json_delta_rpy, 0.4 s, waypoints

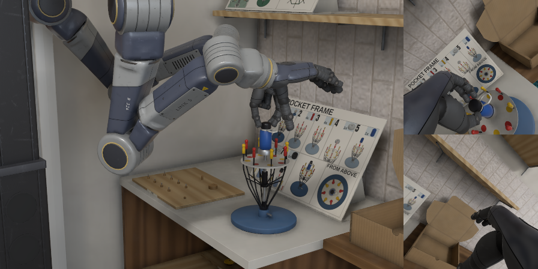R 380 -360 377, 57 -10 -82, 81 -14 58, 96, tips 15 -12 123, 21 106 124, 4 106 125, -13 107 122, -28 104 102. L 532 -84 275, -1 0 -100, -97 22 0, 26, tips 16 -27 124, 24 -67 125, 5 -67 124, -10 -40 61, -21 -39 55. Base. Camera -487 -1110 597, 60 76 -24, 78 -62 0

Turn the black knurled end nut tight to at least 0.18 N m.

{"right": {"position": {"x": 0.4, "y": -0.3, "z": -0.4}}, "left": {"position": {"x": 0.2, "y": -0.4, "z": -0.2}, "rotation": {"roll": 0.1, "pitch": -0.3, "yaw": 5.1}, "grip": 0.06, "thumb": {"thumb_x": -0.1, "thumb_y": -9.3, "thumb_z": -1.7}, "index": {"index_x": -0.9, "index_y": 7.2, "index_z": -0.8}, "middle": {"middle_x": 0.8, "middle_y": 5.0, "middle_z": 0.1}, "ring": {"ring_x": -0.1, "ring_y": -0.3, "ring_z": 5.0}, "little": {"little_x": 0.5, "little_y": 0.0, "little_z": 4.3}}, "base": {"forward": -0.1, "left": -0.1, "turn_left": 0.0}}
